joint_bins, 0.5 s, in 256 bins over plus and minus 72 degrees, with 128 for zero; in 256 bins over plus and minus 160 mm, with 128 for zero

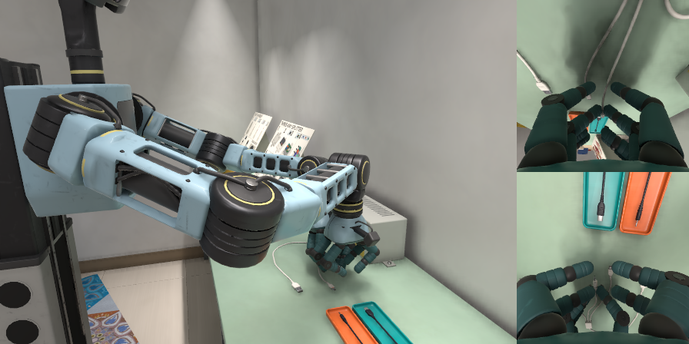R joints 63 35 -69 82 -112 91 35, 534 -188 47, 1 0 -100, -99 -13 -1, 20, tips 19 -18 109, 19 18 109, -19 18 109, -19 -18 109. L joints 61 -5 -66 51 -114 69 55, 539 -127 33, 5 -42 -91, 99 13 0, 19, tips 19 18 131, 19 -18 131, -19 -8 129, -19 8 129. Torso joints 661. Base. Camera 230 -763 430, 21 95 -25, 97 -22 -3

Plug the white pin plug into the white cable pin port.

124 129 127 131 126 125 131 45 128 128 128 128 128 128 128 128 128 128 128 128 120 143 127 165 101 134 194 45 128 128 128 128 128 128 128 128 128 128 128 128 128 128 128 128
